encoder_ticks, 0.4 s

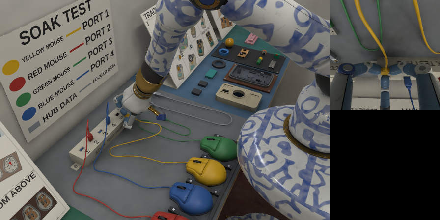R joints -33 52 -31 113 -58 -16 20, 591 49 35, 47 -3 -88, 46 86 21, 13, tips 0 -16 132, 13 9 132, -11 7 130. Torso joints 585. Base. Camera 131 616 675, 37 -66 -65, -87 -49 0
1674,2645,1700,3330,1383,1868,2279,13,0,-16,132,13,9,132,-11,7,130,585,0,0,2048

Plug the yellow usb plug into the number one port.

1753,2587,1797,3348,1243,1939,2356,0,0,-12,130,9,6,129,-7,4,128,586,0,0,2048
